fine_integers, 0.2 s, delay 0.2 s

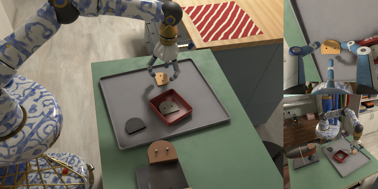R 477 431 45, 0 0 -100, 11 -99 0, 63, tips 0 -39 147, 34 20 146, -35 20 147. Camera 667 -251 741, -25 60 -76, 92 40 2
47702,43053,4537,31347,1745,16,6321,0,-3944,14668,3361,1991,14629,-3497,2004,14702

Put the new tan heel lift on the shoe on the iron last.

47572,42937,3725,31365,1731,22,6327,0,-3959,14669,3387,1995,14629,-3470,1978,14697
